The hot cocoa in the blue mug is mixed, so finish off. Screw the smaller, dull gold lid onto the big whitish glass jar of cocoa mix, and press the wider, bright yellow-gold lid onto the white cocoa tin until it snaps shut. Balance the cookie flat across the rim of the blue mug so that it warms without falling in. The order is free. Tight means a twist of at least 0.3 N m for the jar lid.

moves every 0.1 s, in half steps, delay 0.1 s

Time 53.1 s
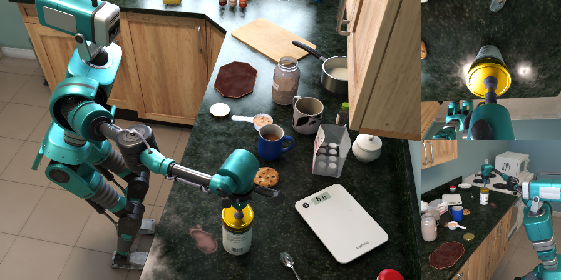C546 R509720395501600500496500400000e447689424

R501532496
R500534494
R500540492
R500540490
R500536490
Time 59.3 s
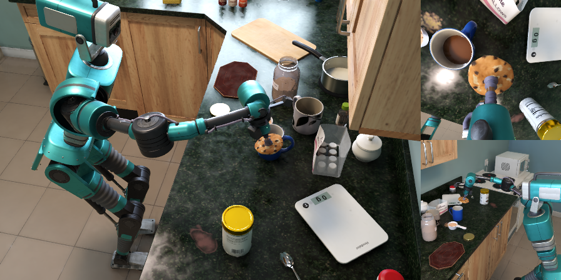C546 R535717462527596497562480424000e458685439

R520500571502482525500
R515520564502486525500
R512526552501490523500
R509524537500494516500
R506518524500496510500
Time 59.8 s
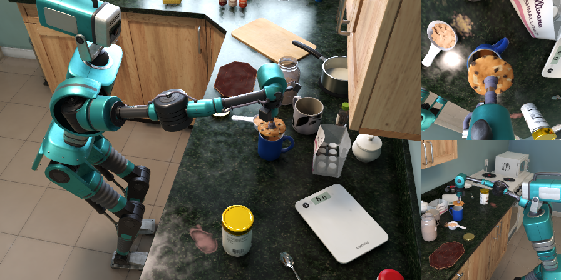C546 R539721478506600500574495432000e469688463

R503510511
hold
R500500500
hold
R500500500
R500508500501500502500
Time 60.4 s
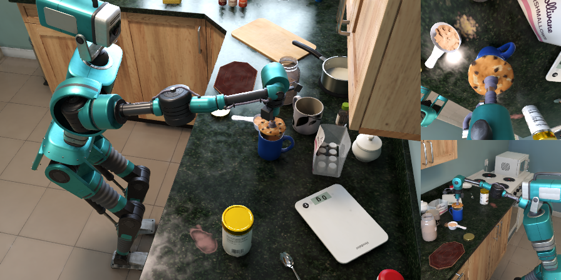C546 R539722479504600500574496433000e470689467

R500516500501500504500
R500518500
R500518500500500502500
R500516498500500502500
R500514500
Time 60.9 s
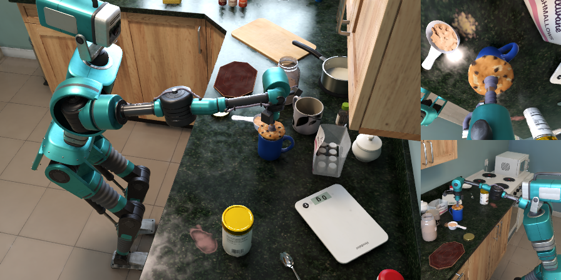C546 R540727479502600500574499433000e470692468

hold
R500504500
hold
hold
R500504500500500502530
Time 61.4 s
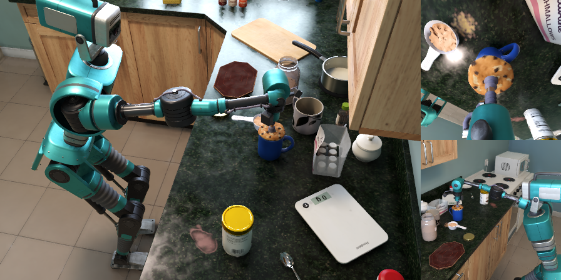C546 R540727479502600500574499433000e470692468

hold
R500504500500500500500
hold
hold
hold
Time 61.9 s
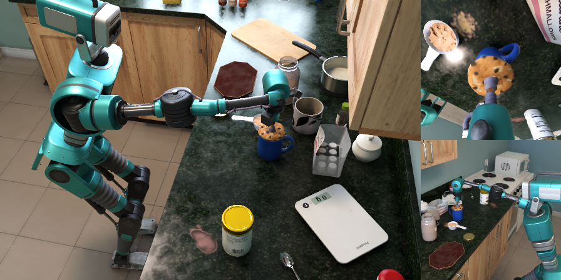C546 R539728479502600500574499433040e470692468

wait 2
R500498500
R500486500
R501472504501498496500
R502472525503492486500
R502478544505488479500
R500486551507486473500
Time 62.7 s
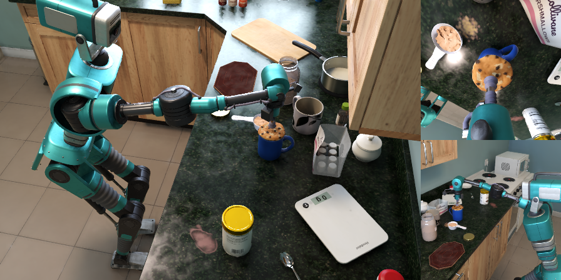C546 R540723483508600502577495436040e469688463

R501490556506484468500
R501494554506482467500
R500496549506482467500
R499496547504484466500
R499498545502484466500
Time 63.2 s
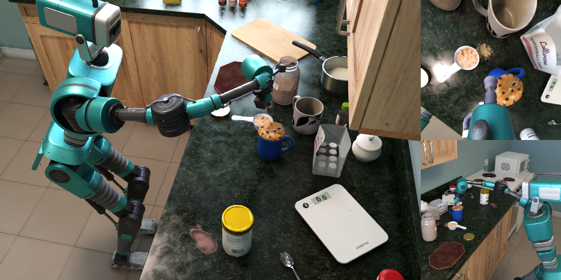C546 R540720498537592511581473448040e465687452

R501498546502484467500
R502500544500486467500
R502500542500486465500
R500500541500486465500e495490495
R500502541498488467500e498490501
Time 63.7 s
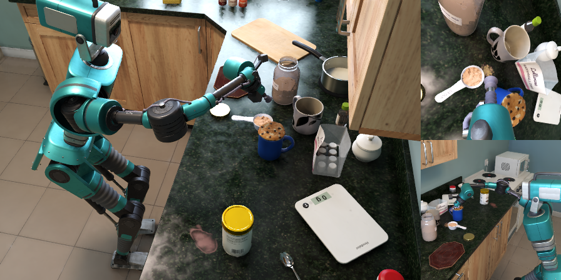C546 R540720510563575519575448459040e464686449

R502502544496488466500e502494509
R502504544497488464500
R500502543495490464500
R499504545495492464500
R502504548495492464500
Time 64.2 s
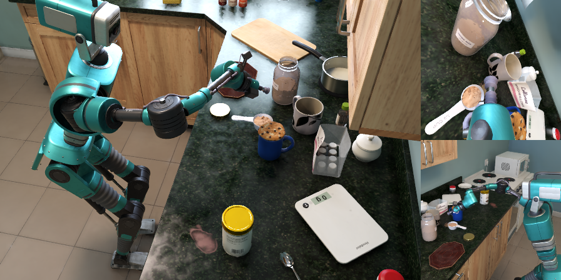C546 R539721522583550525556424468040e465685453

R502506550495492464500
R502506550493494463500
R502506552494496466500
R499508555495496470500e515514549
R492516556497496479500e506448582
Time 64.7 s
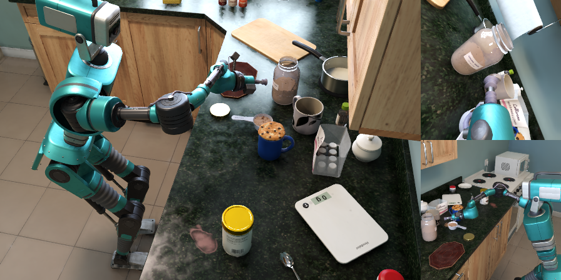C546 R540723537593522529530408475040e469691463

R498508533498500485500
R505494503497502489500e483426570
R506496491
R503496497500502500500
hold
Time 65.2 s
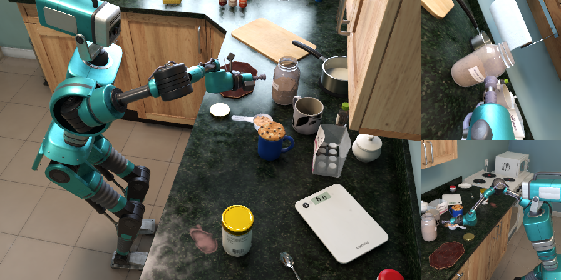C546 R539724542595512530520404478040e467677478

R502500499500502500460
R508500502
R517504506
R527508507
R531510508
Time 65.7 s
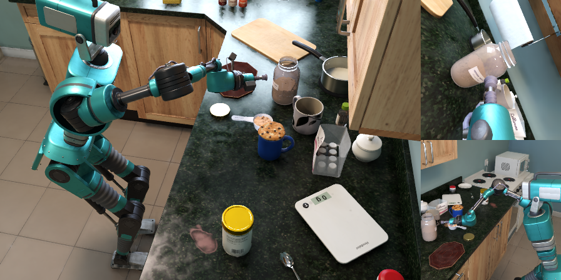C546 R542724543595513529519405477000e468679480

R529506509e503512521
R523504506
R516502504
R512504503
hold
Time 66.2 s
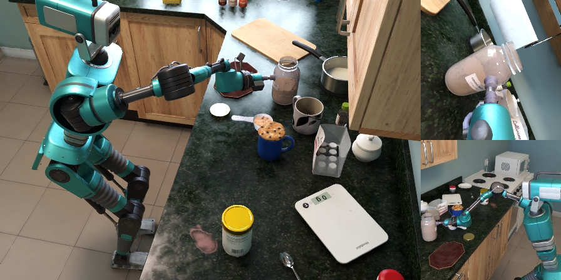C546 R549726544595513529519405477000e469682484

hold
hold
R491500496
R479500493
R464500489e495478486
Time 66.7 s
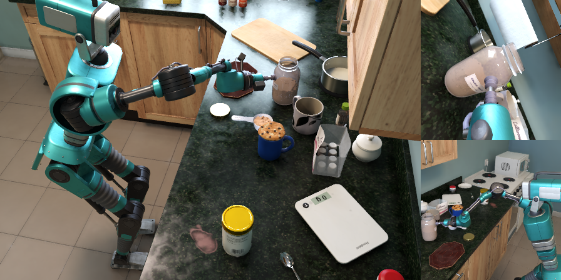C546 R548726544595512529519404477000e469682482

R454500486e488464491
R448500485e488466489
R442500484e487466486
R442500484e486466490
R444498484e487472484
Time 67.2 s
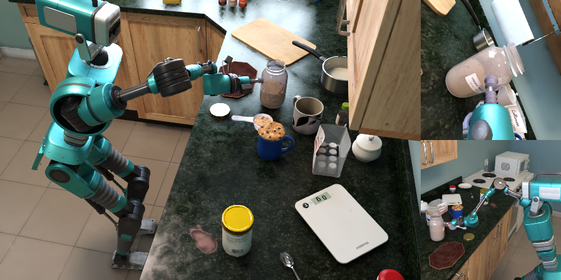C546 R534726540595512529519405477000e465673479

R442498484e488476481
R442498484e489480485
R446498485e491482487
R452498486e493486488
R464498489e494490492
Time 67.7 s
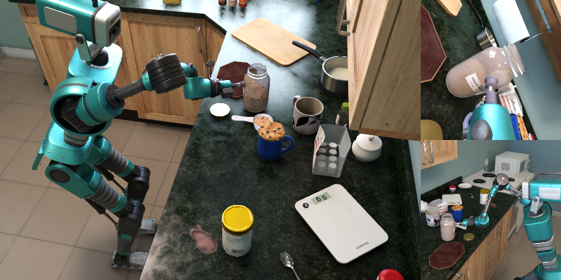C546 R518726535595512529519405477000e463667475

R475500494
R486500499
hold
hold
hold
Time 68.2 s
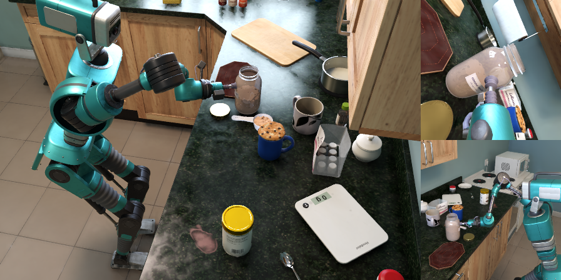C546 R514726534595512529519404477000e462667474

hold
R500500500500500502530
hold
hold
hold
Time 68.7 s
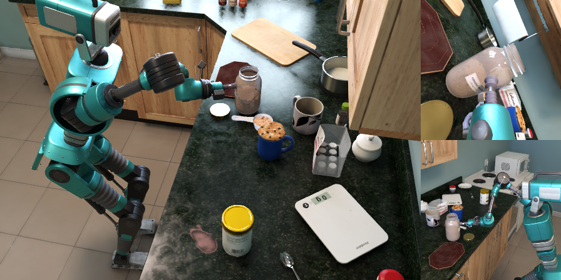C546 R514726534595513529520405477040e462667474

hold
hold
hold
hold
R494498499
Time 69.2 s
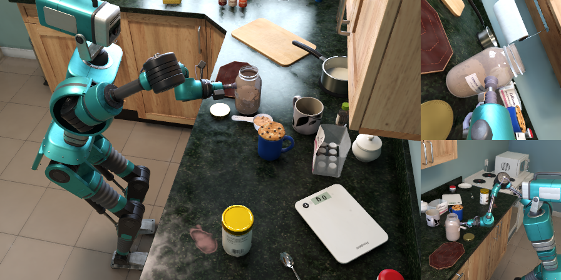C546 R514726534595513529520405478040e462667474

R483498496
R477498494495498505500
R479498493484498513500
R483500494479498519500
R484504496476496523500e483474487
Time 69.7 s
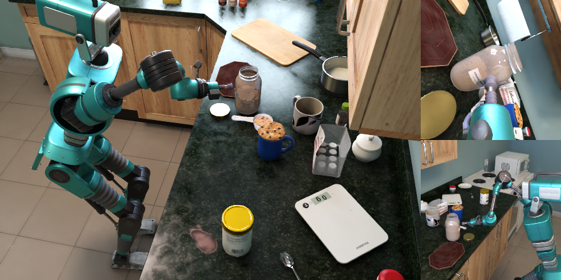C546 R509725532593521528526405485040e459661473

R486506497473494524500e486484480
R489508495473494524500e490490481
R488510497474492522500e492494482
R490512498475490525500e494496482
R494514499475490525500e498500485
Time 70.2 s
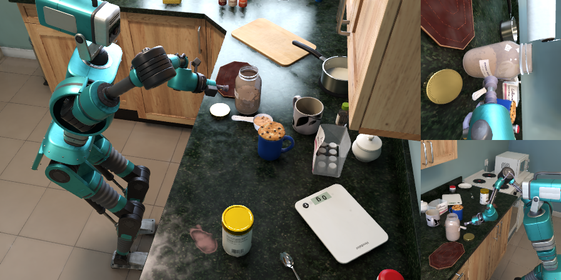C546 R505728531584548525547412511040e456659468

R496512499475490525500e501504488
R496514499475488525500e505510487
R496512499477488525500e508516483
R496514499479486526500e510520486
R496514499479486526500e510516494
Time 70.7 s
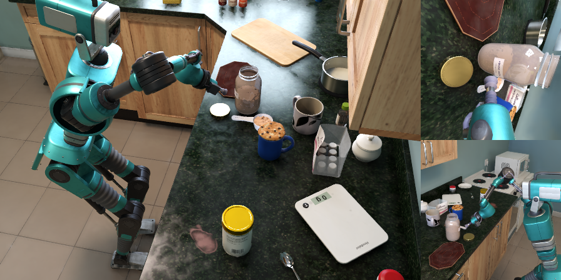C546 R504731531568571519563431535040e458662465

R496512499480484524500
R498514500479484526500
R499516498481484526500
R496514499481482526500
R494514499483482527500
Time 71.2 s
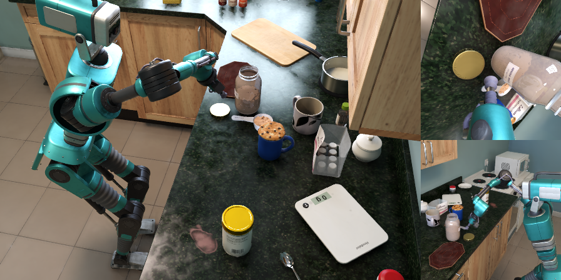C546 R503735531546588512570456556040e462668465

R494514499483482527500
R494514499485482527500
R494514500487480528500
R492514500487482526500
R490514498490484522500
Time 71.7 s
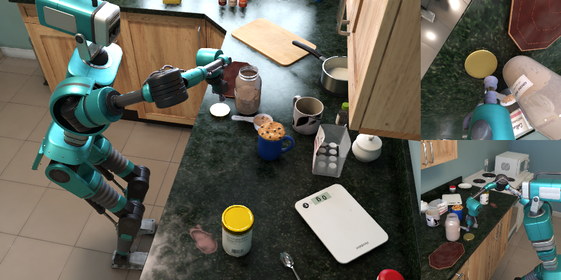C546 R502739530519598504566484573040e466675468

R490512498491486518500
R492508498494490515500
R496506499498494510500
hold
hold
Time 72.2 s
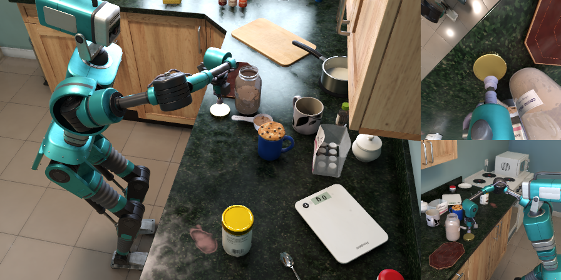C546 R500741530505600499560497580040e467679469

hold
R498512500498500500460
R498526500
R500532502
R500534500
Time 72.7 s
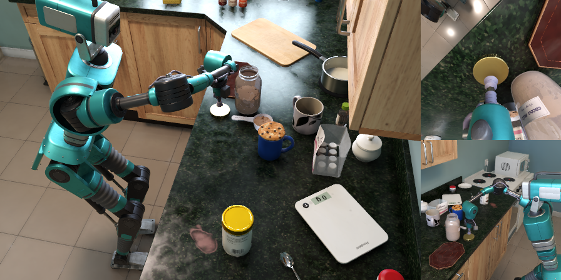C546 R499746530505600499560498580000e468681470

R500530500
R498522500
R500510500
hold
hold
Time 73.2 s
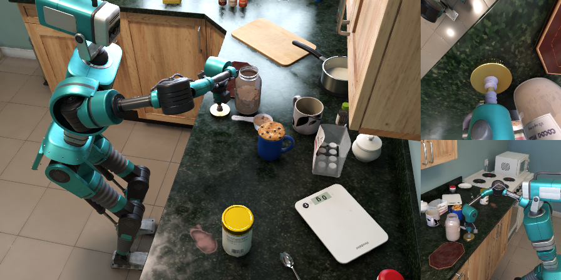C546 R500750530505600499560498580000e469683470

R498492500501500496500e497486497
R498474501504498493500e492476492
R498454501505492487500e486464482
R498444500509488482500
R496434499510484478500
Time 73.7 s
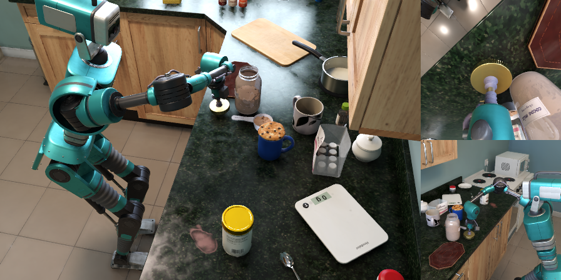C546 R499742530515599504555489583000e466677466

R496428499508482475500
R498424501508480475500
R500418502506478477500
R506412501500474482500e473462485
R516408504495472488500
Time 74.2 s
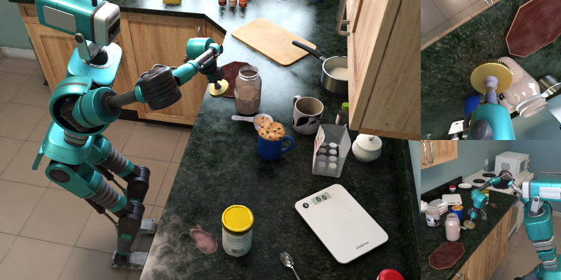C546 R499719530534593515532474591000e459665459

R531416508490472500500
R551430511485474509500
R567458513484476517500
R573482514483478520500
R570498515485482521500
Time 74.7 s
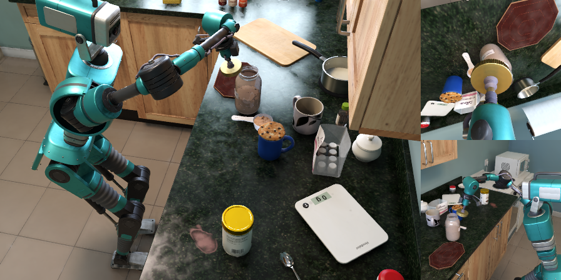C546 R513703533521597510510488599000e463667473

R563504513487486517500
R547506510491490512500
R533508508494494509500
R517504504
R506502501
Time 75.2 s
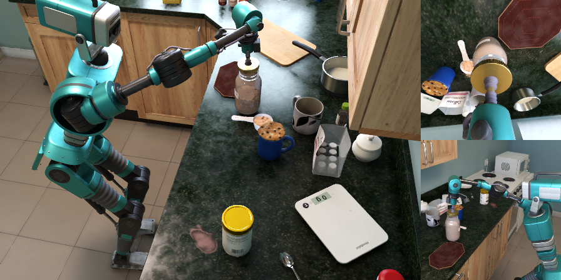C546 R525704536508600504503496600000e465678496

hold
R500500500500500500500
hold
R500500500
R500502498
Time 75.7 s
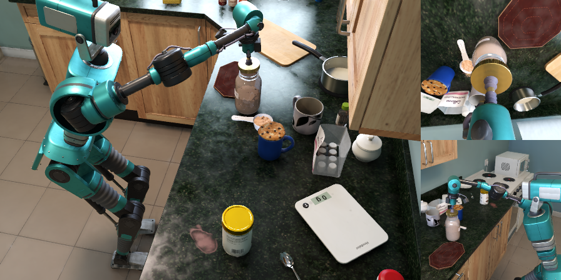C546 R525704536508600504503496600000e465678496

R502508499500500502500
R502516500
R500522500500500502500
R500526498500500502500
R502528500
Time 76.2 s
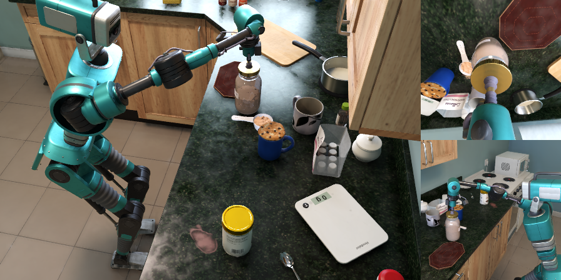C546 R525709536507600503502497600000e466680495

R504530501
R504534501
R506538501
R506532501
hold
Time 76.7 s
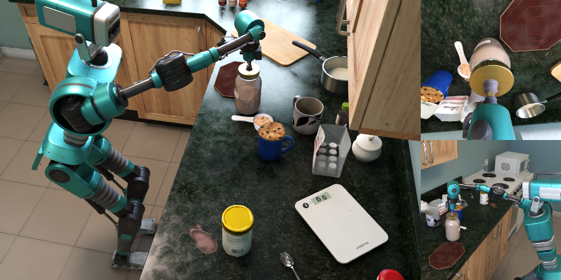C546 R525712536507600503503497600000e467681495

R504530501
hold
R504530501500504500500
R504530501502532500500
R504530501503564503500
R506530501505588503500
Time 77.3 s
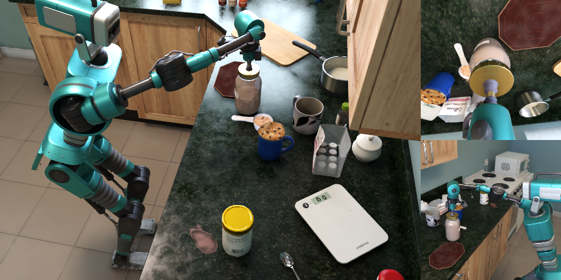C546 R525712536507600503520495598000e467681495

R506532501505602503500
R506532500507606504500
R506534500507608504500
R508534500507608504500
R508536500507608504500
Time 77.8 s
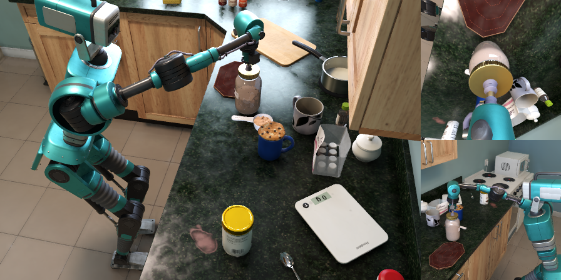C546 R525712536507600503592492538000e467681495

R509536498507610504500
R509538498507610504500
R509538496507608504500
R509540496507608506500
R509540496509610506500e504508491
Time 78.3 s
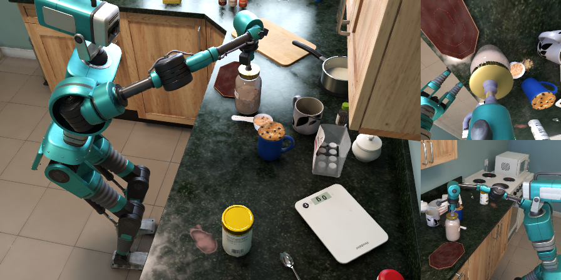C546 R525713537508600503580496440000e467681495

R509542496509610504500
R510542494507608504500
R510544494507608506500
R509544498507608506500
R509546498507610506500
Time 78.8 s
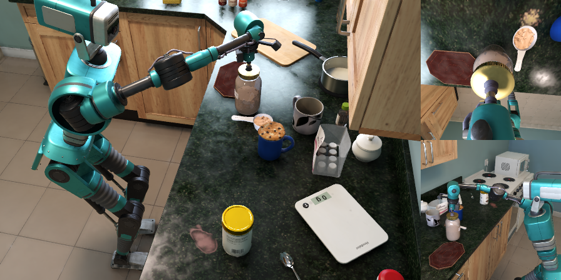C546 R525713537507600503488504401000e466681495

R507546498507610506500
R507548498507608506500
R507548498507608506500
R504546499507608506500
R504546499507608504500
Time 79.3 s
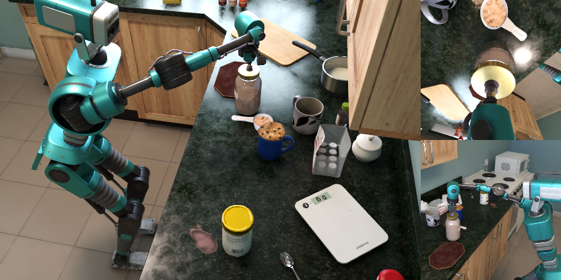C546 R526713536507600503408508461000e466681495

R506546500505606503500
R506546501505594505500
R505546503505578505500
R508546502501546502500
R508546502500518502500
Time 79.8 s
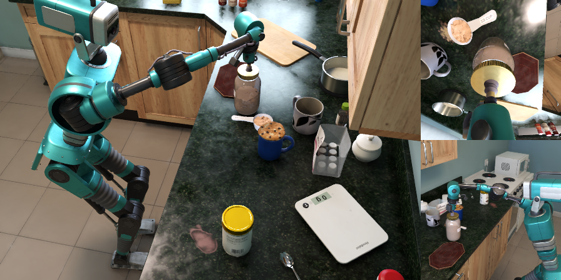C546 R525713536508600504410505543000e466680494

hold
hold
R508546502499502504530
hold
hold
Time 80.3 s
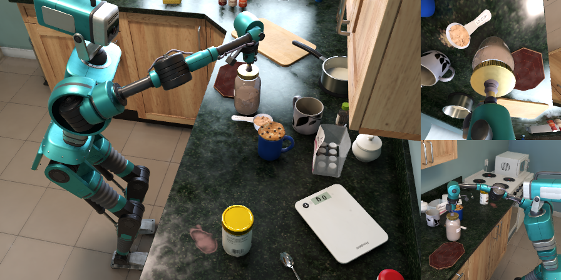C546 R525713536508600504411505546000e466680494

hold
R506544500
R506532500
R504518499498500501500
R502490499500500498500
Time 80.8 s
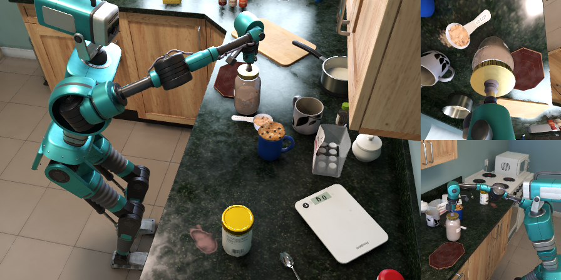C546 R525713536507600503411505546040e466680494

R497460497501498494500
R483446492503492486500e481438452
R468452486507484479500e477424420
R463464483508480477500e472434415
R465474485506478477500
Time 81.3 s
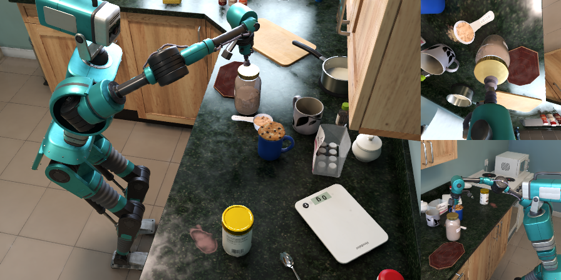C546 R521702534519598508409515538040e461665479

R464478487504478476500
R464480487502478476500
R468482488501480478500
R474484489500484482500
R482488491501488486500
